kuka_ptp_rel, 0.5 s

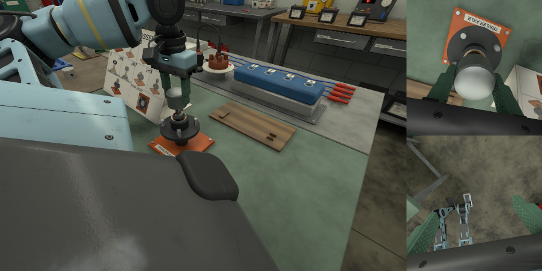R joints 10 137 42 100 134 -92 37, 444 -297 315, 0 0 -100, 0 -100 0, 110. L joints 98 114 -49 125 109 -101 -131, 271 512 183, 0 0 -100, -55 84 0, 52. Torso joints 349. Base. Head 67 42. Camera 166 77 437, 29 69 -67, 92 -39 0

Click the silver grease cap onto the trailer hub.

L: PTP_REL {A1 -0.99, A2 1.69, A3 -6.69, A4 2.38, A5 -3.47, A6 7.01, A7 -0.83}
L: GRIP(42.5)
